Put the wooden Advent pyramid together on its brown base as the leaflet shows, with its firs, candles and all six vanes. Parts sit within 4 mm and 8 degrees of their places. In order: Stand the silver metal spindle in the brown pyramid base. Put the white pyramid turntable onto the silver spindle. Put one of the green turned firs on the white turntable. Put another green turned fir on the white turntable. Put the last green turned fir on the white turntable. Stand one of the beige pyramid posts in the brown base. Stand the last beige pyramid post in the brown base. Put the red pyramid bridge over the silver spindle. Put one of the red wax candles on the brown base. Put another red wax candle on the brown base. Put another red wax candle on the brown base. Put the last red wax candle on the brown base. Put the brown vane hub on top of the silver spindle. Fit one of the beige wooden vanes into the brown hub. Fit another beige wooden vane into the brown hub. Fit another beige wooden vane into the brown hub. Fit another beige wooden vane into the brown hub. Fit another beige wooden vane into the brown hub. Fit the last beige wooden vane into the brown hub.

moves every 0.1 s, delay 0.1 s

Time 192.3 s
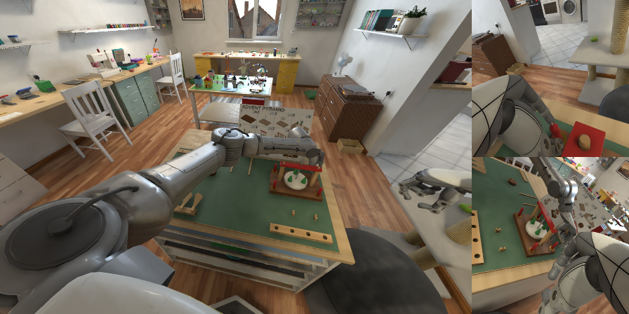C541 R627601312500600500450500586006t517535623i518567624m507547580r489544571e646533205 L597641384517594471417498444013t515470634i516428636m507453579r489456571e488575347

L482472517501500500500r500500501e491482509
L469476522502501501500
L459482524502503501500t500501500i500498500
L452489522502503501500t499505500i500495500
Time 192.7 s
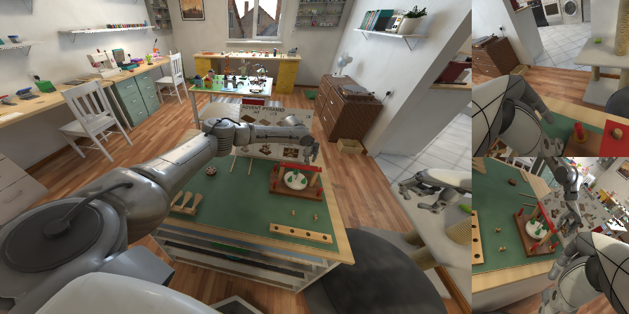C541 R627601312500600500450500586006t517535623i518567624m507547580r489544571e646533206 L585631394516595473417499445014t515470634i516428636m507453580r489457572e478568353

L450492518503504502500t499508500i500492500
L448495515504504502500t498510500i500490500e459493509
L447497512503504502500t498511500i500489500
L447498510503504502500t498511500i500489500
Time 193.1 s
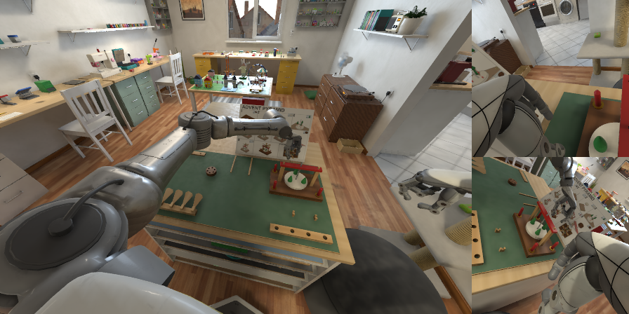C542 R627601312500600500450500586006t517535623i518567624m507547580r489544571e646533205 L567629401513597478414500449028t514479634i516419636m507453580r489457572e464566357

L447499508503504502500t498510500i500490500
L446501506503504502500
L446501505503504501500
L446503504503504501500e461494497
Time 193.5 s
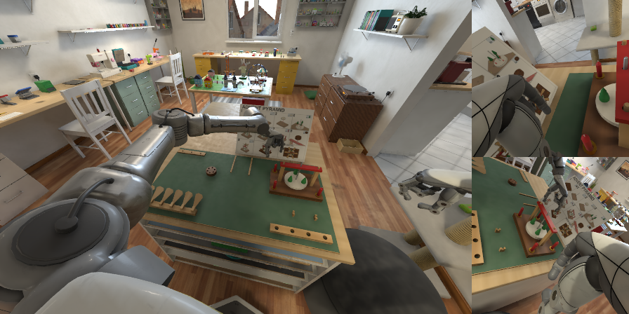C542 R627601312500600500450500586006t517535623i518567624m507547580r489544571e646533205 L545629405510598482412500453044t512491634i516407636m507453580r489457572e444564358

L445504503503504502500e462494495
L446504502503504502500e463496493
L446505501503504502500
L446505500503504502500
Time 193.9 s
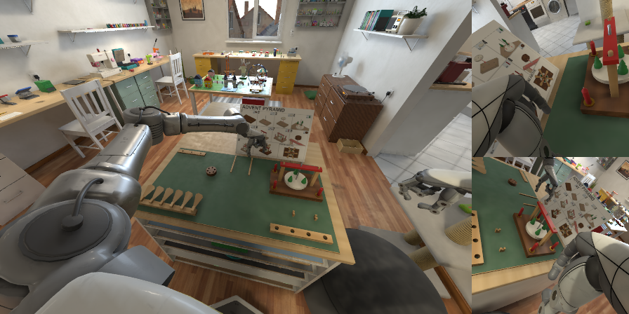C541 R627601312500600500450500586006t517535623i518567624m507547580r489544571e646533205 L522631406507599487409501459045t512491634i516407636m507453580r489457572e426561356

L447507498503504502500
L447508497503503502500
L448508496504503502500
L448510494504504502500e471493486
